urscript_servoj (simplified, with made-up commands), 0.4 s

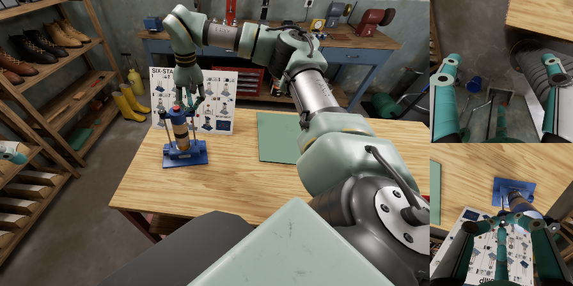R joints 98 41 -90 84 -125 119 142, 557 -271 269, -1 0 -100, 76 65 -1, 15, tips 0 -11 147, 17 7 146, -14 9 146. L joints 119 44 -93 106 -109 125 -70, 438 215 395, 0 0 -100, 0 -100 0, 142, tips 0 82 147, 71 -41 147, -71 -41 147. Torso joints 427. Base. Head -35 48. Camera 90 -46 641, 55 -38 -74, -57 -82 0
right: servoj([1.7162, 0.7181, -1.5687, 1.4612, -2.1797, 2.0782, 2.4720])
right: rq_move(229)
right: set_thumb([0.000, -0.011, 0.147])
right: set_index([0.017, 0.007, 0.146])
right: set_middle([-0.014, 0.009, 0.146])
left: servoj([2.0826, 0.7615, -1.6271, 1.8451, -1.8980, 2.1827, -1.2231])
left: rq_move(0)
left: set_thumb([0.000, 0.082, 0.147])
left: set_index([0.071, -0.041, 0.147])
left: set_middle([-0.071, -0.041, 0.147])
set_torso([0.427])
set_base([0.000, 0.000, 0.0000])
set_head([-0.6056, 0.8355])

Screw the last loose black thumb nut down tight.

right: servoj([1.7106, 0.7185, -1.5650, 1.4686, -2.1817, 2.0701, 2.4812])
right: rq_move(191)
right: set_thumb([0.000, -0.027, 0.146])
right: set_index([0.023, 0.014, 0.147])
right: set_middle([-0.023, 0.013, 0.146])
left: servoj([2.0835, 0.7619, -1.6262, 1.8471, -1.8976, 2.1832, -1.2215])
set_base([0.000, 0.000, 0.0005])
